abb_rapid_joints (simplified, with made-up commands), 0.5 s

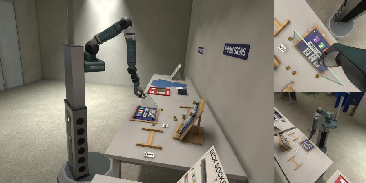R joints 46 49 127 -19 171, 377 -347 165, 66 -56 -50, -43 27 -86, 0, tips 16 54 123, 15 69 125, 6 45 63. Torso joints 887. Base. Camera -488 -1464 606, 55 79 -28, 83 -56 5
MoveAbsJ [46.4,48.6,126.8,-18.5,171.3], v10, fine, tool0;
g_MoveTo 0.0;
Set_thumb [16.2,53.6,122.5];
Set_index [15.3,68.9,125.2];
Set_middle [5.9,45.2,63.3];
Set_torso [887.3];
Set_base [0.0,0.0,0.0];

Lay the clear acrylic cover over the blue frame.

MoveAbsJ [46.5,54.8,127.2,-27.4,171.5], v80, fine, tool0;
g_MoveTo 0.5;
Set_thumb [15.6,66.3,116.7];
Set_index [17.0,55.3,121.8];
Set_middle [6.0,44.8,63.5];
